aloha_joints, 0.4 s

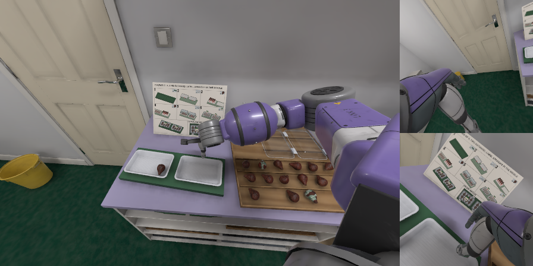R joints 93 65 -97 120 32 -78 103, 462 -285 887, 0 1 -100, 83 -56 -1, 27, tips 15 18 125, 15 76 125, 6 44 74, -10 40 66. L joints 24 69 50 114 79 -109 7, 349 471 1181, 0 0 -100, -100 0 0, 96, tips 15 12 123, 21 -106 124, 4 -106 125, -13 -107 122. Torso joints 465. Base. Head -34 42. Camera 139 -47 1358, 61 -42 -68, -56 -83 0
[0.426, 1.196, 0.871, 1.982, 1.372, -1.895, 0.124, 1.00, 0.015, 0.012, 0.123, 0.021, -0.106, 0.124, 0.004, -0.106, 0.125, -0.013, -0.107, 0.122, 1.616, 1.128, -1.698, 2.098, 0.559, -1.360, 1.796, 0.28, 0.015, 0.018, 0.125, 0.015, 0.076, 0.125, 0.006, 0.044, 0.074, -0.010, 0.040, 0.066, 0.465, 0.000, 0.000, 0.000, -0.600, 0.741]

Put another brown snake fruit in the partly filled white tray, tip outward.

[0.425, 1.196, 0.871, 1.982, 1.372, -1.895, 0.124, 1.00, 0.015, 0.012, 0.123, 0.021, -0.106, 0.124, 0.004, -0.106, 0.125, -0.013, -0.107, 0.122, 1.549, 1.337, -1.658, 2.140, 0.580, -1.409, 1.942, 0.29, 0.015, 0.018, 0.125, 0.015, 0.075, 0.125, 0.006, 0.044, 0.073, -0.010, 0.040, 0.066, 0.465, 0.000, 0.000, 0.000, -0.598, 0.741]
